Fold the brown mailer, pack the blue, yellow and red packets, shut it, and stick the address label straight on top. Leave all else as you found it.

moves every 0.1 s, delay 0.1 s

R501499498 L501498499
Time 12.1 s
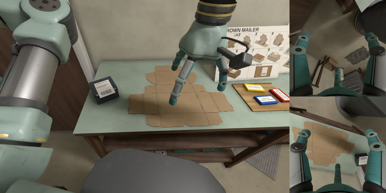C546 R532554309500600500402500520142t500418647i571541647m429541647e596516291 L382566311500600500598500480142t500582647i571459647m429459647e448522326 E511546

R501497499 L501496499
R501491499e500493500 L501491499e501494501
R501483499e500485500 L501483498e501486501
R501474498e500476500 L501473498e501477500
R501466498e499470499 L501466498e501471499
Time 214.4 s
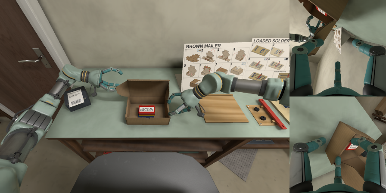C548 R540633340444583503417444505072t500457646i538526645m463523646e621560292 L467614370595531506470583546085t500551647i544477646m456474647e403597297 E500549

Ri499492502m499497501 L540499485499506500500
Ri499491502 L541499492499505500500i499498501
R498508498i499490502m499497501 L535499497t500496499i494501500m505503499
L526498500t500492499i490504499m510506499
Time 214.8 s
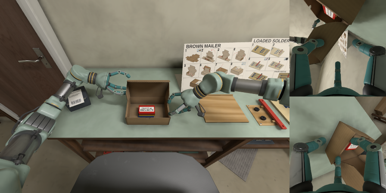C548 R540633340444583503418444505071t500457646i537525646m463522647e621560292 L478613365595531498473584548084t500551647i543477646m456474647e407599297 E500549

Ri499489501 L516499501t500487499i485508498m515509498
Rm499497500 L509499501t500489499i487507498m512507498
Ri499488501 L506500500t500501501i503498501m498499501
L505500500t500502501i506498502m496498502
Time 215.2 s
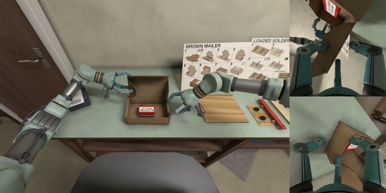C548 R540633340443582502418443505071t500457646i537524647m463522647e620560292 L485613365595531497474584548058t500539645i531481645m469482645e410600299 E500549

Ri499488500 L505499499i507497502
Ri499487500 L504499499t500497500i502499501m502501500
L504499499i494503499m505503499
L504499499t500495499i490505498m508504498
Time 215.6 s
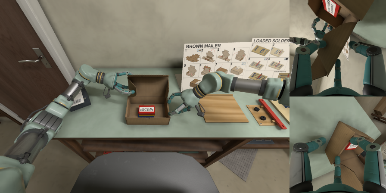C548 R540633340443582502418443505070t500457646i538524647m463521647e620560292 L486613365595531497474584548066t500540646i537479647m465480647e411600299 E500549

Ri498487500 L504499500t500495499i490505498m507504498
Ri498486500 L503499500m505503499
L503499500
L503499500
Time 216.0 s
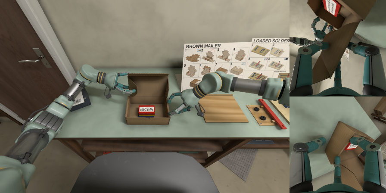C548 R540633340443582502418443506070t500457646i537523646m463521646e620560293 L487613365595531497474584548051t500535645i530483645m473484645e411600299 E500549

Ri498485500m499499500 L503499500
L503499500t500496500i494503500m503502500
hold
Ri498485500m498500501 L502499500t500496500m503502500
